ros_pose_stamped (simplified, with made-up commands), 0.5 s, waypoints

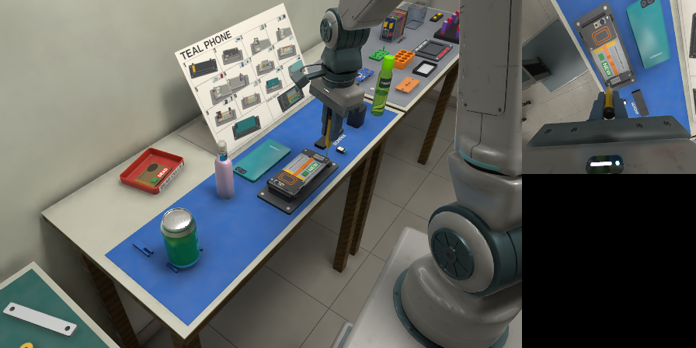R 382 -236 853, 0 1 -100, 90 -43 0, 14. Base. Camera 120 431 1359, 41 -62 -67, -84 -55 0
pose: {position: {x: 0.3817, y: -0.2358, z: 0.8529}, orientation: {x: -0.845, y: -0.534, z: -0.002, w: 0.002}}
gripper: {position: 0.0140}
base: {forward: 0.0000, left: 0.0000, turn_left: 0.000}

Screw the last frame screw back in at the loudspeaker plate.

pose: {position: {x: 0.3823, y: -0.2359, z: 0.8508}, orientation: {x: -0.998, y: 0.056, z: 0.000, w: 0.004}}
gripper: {position: 0.0000}
base: {forward: 0.0001, left: -0.0001, turn_left: 0.000}
